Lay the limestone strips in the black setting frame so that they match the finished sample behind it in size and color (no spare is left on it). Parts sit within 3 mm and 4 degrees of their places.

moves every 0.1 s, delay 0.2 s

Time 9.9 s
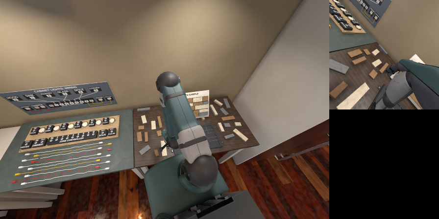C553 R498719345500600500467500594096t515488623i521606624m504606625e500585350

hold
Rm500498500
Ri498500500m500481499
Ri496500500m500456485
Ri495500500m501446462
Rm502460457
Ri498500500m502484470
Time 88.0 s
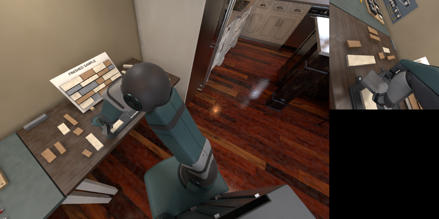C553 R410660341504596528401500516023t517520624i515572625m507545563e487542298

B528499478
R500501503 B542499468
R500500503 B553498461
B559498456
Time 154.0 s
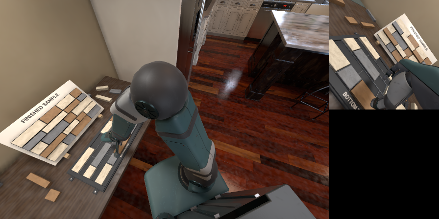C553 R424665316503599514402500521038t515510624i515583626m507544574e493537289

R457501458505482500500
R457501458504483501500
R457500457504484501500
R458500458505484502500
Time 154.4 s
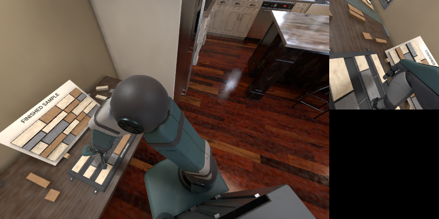C553 R406664301499598521400501494038t515510624i515583626m507544574e485540284

R458500458505484502500
R458501458505485502500
R458501458505485503500
R458501458505486503500
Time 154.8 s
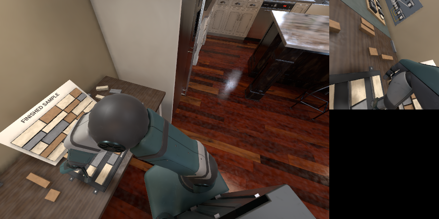C553 R388664285492596527404501471038t515510624i515583626m507544574e476546278

R458500458505486504500
R460500460505487504500
R464501463504489504500
R474505473503492503500
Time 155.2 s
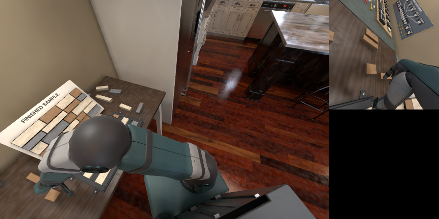C553 R370664268483593532412501452038t515510624i515583626m507544574e467554272

R485508484502495502500
R493506493
hold
hold
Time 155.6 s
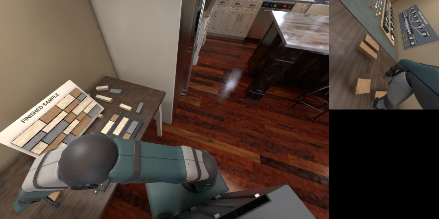C553 R359666258476591534419501441038t515510624i515583626m507544574e461561267

R501500499
hold
hold
hold
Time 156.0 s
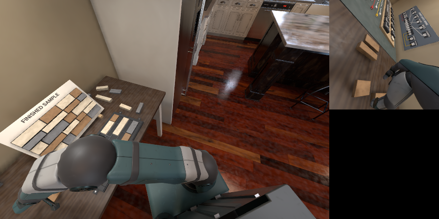C553 R358667257475591534419500441038t515510624i515583626m507544574e460562267

R501500500
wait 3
R501495500
R502492498501499501500
R505493490502496502500
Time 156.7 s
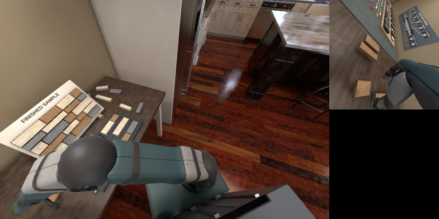C553 R358667257475591534419500441038t515510624i515583626m507544574e460562267

R508497482504492503500
R511500476505490504500
R512501474505489505500
R510501478505490505500
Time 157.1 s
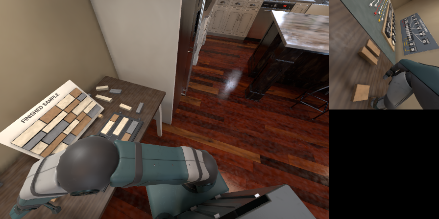C553 R360664252470588535424500435038t515510624i515583626m507544574e462559265

R508500483504493503500
R505500491502496502500
R502500496500499501500
hold
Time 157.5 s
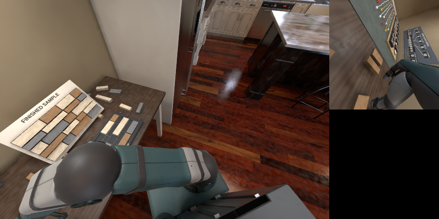C553 R364664244460584536433500426038t515510624i515583626m507544574e464558262

hold
R500500500 B501500501
B510500500
B524500501
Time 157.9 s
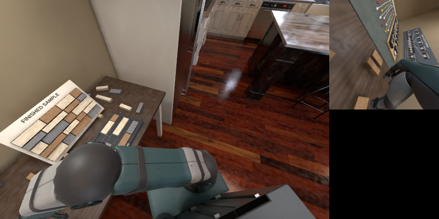C553 R364664243459584536433500426038t515510624i515583626m507544574e465558261

B535500507
B536501513
B526501513
hold
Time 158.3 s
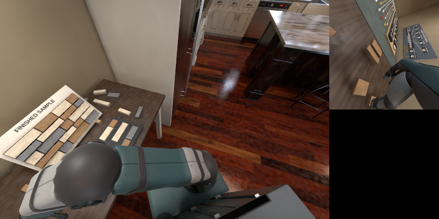C553 R364665243460584536433500426038t515510624i515583626m507544574e465558259

hold
hold
hold
hold
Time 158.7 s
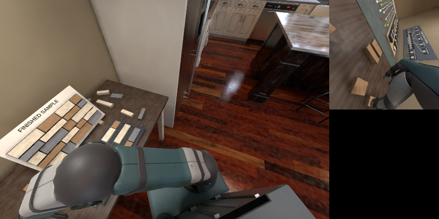C553 R364664243459584536433500426038t515510624i515583626m507544574e464558262

hold
hold
hold
R500512501
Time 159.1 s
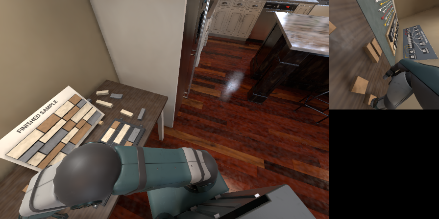C553 R364664243460584536433500426038t515510624i515583626m507544574e464558261

R500524500
R499531500
R499531501
R500527501
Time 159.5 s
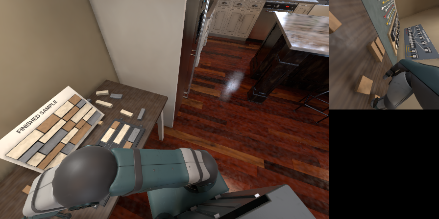C553 R364671243460584536433500426038t515510624i515583626m507544574e462560261

R500521499
R500513499498502498500
R499506500495505495500
R498502501492509492500
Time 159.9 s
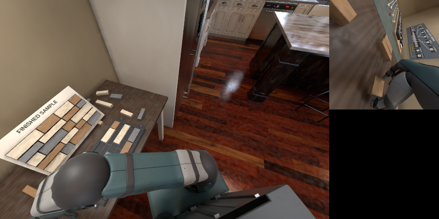C553 R363682243460584536433500426038t515510624i515583626m507544574e457567260

R498500501490512491500
R498498501490513492500
R498498501489514492500
R498499501489515493500
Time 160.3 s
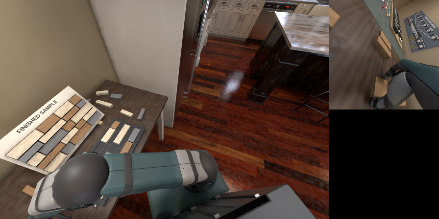C553 R363683243475592531423500437038t515510624i515583626m507544574e456569260

R498499502489515493500
R499499502490515494500
R499499502489515495500
R499499502489516496500
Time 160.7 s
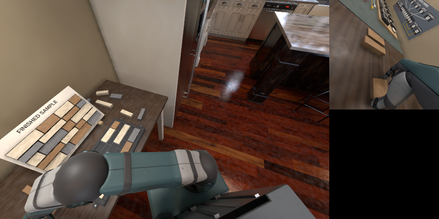C553 R363682243490598520411500455039t515510624i515584626m507544574e455570261

R499500502489516497500
R499500502489516497500
R500500503489516498500
R500500503489515499500
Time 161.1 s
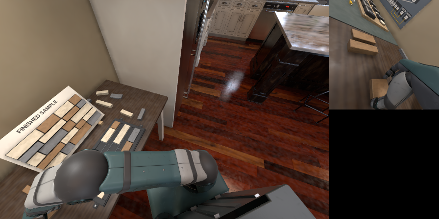C553 R363683243499600505403500477039t515510624i515584626m507544574e455570262

R500500503489515499500
R500500503489515500500
R501500503488516500500
R501500502488516501500
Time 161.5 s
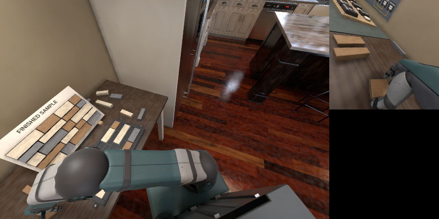C553 R363682244500599489400500499039t515510624i515584626m507544574e455570263

R501500502488515502500
R502500502489513502500
R501500502492510502500
R500500501499501501500
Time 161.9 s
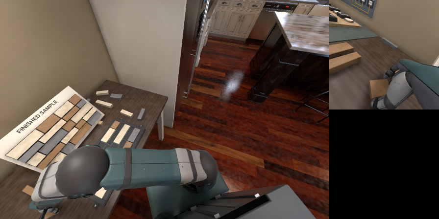C553 R363683244494596472402500522039t515510624i515584626m507544574e455569264

R499500499506492499500
R499499498511487498500
R499499498512485498500t500501500
R500499498512485498500t500502500i500499500
